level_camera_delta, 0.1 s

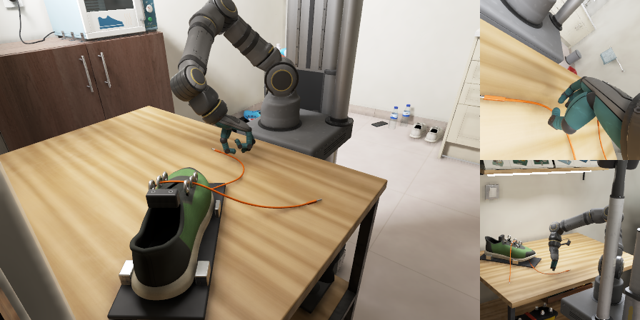R -17 367 694, 2 99 -10, 98 1 20, 5, tips 15 27 91, 15 52 92, 6 36 62. Base. Camera 1193, -2 48 87, 100 4 0

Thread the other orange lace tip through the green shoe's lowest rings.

R468499533511467497501t500500500i500500500m500501500 B500500500
